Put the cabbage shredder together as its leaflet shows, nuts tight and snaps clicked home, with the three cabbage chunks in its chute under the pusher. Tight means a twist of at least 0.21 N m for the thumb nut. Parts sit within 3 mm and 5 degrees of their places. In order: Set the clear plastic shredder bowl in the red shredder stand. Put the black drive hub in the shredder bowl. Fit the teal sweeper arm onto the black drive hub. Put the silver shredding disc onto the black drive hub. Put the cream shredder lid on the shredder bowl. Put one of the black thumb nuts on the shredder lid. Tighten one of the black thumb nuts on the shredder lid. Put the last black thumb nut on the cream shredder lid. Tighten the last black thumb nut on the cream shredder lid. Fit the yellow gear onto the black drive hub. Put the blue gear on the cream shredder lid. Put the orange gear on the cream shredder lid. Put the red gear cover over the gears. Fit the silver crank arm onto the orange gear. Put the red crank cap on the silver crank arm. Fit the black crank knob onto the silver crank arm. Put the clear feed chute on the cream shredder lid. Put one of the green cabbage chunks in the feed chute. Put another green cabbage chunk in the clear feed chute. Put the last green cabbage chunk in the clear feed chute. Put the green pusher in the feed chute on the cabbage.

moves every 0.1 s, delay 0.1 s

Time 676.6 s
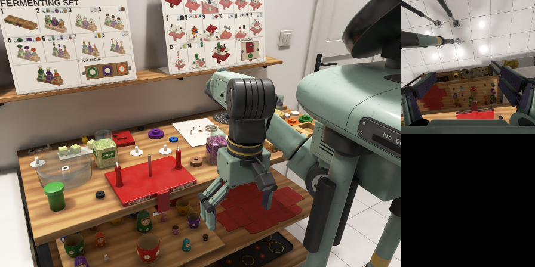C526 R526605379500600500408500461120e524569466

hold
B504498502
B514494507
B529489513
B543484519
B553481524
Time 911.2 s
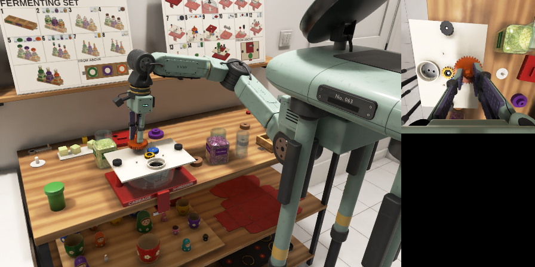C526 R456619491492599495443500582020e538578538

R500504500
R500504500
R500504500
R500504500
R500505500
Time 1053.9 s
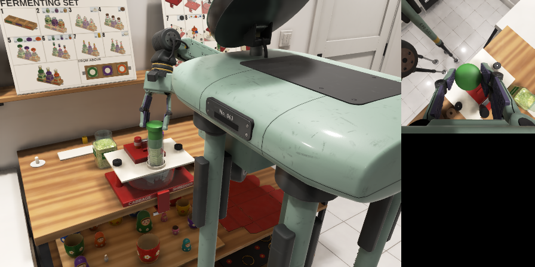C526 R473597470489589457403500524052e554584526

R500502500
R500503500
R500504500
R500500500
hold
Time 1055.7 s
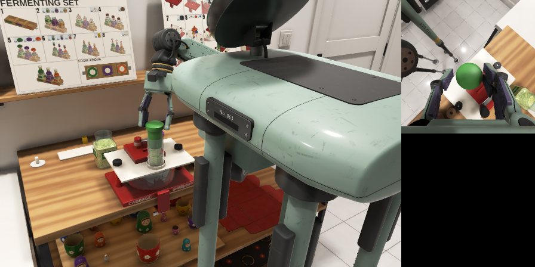C526 R473596471489589457403500524063e554584526

R502471511
R503468512
R503469511e497485495
R502479507e499489496
Re500495498
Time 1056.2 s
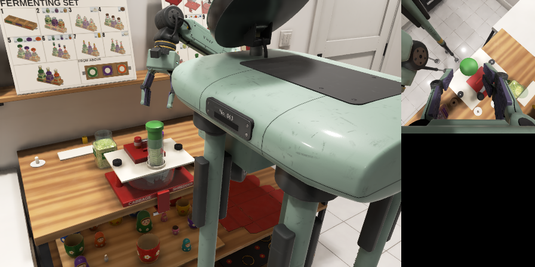C526 R475581476489589457403500524063e553578524

hold
hold
hold
hold
hold
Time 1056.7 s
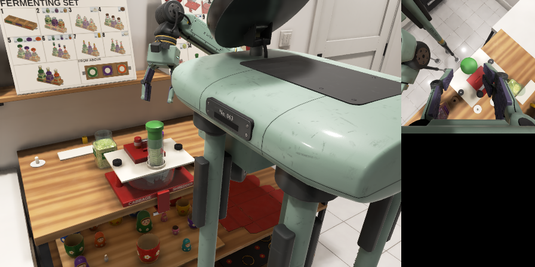C526 R475579477489589457403500524063e553577523

hold
hold
hold
hold
hold
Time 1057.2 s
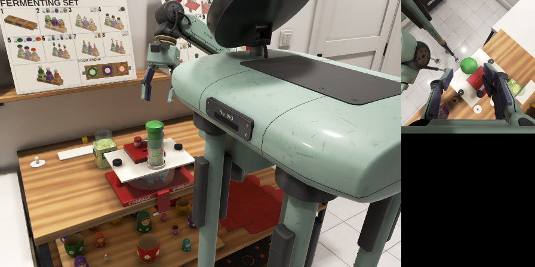C526 R475579477489589457403500524063e553577523

done
